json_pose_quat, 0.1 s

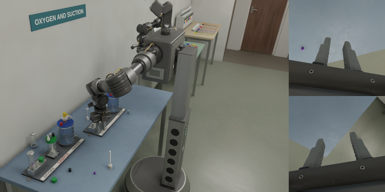R 358 -399 284, 0 0 -100, 75 -66 0, 52. L 245 514 172, 0 -1 -100, -51 -86 1, 27. Base. Camera -401 1607 1052, 30 -84 -46, -93 -36 6
{"right": {"position": [0.358, -0.399, 0.284], "rotation": [0.001, -0.912, -0.410, 0.002], "gripper": 0.052}, "left": {"position": [0.245, 0.514, 0.172], "rotation": [0.004, 0.964, -0.267, 0.002], "gripper": 0.027}, "base": [0.000, 0.000, 0.000]}

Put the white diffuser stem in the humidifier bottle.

{"left": {"position": [0.197, 0.562, 0.171], "rotation": [0.000, 0.974, -0.225, -0.001]}}
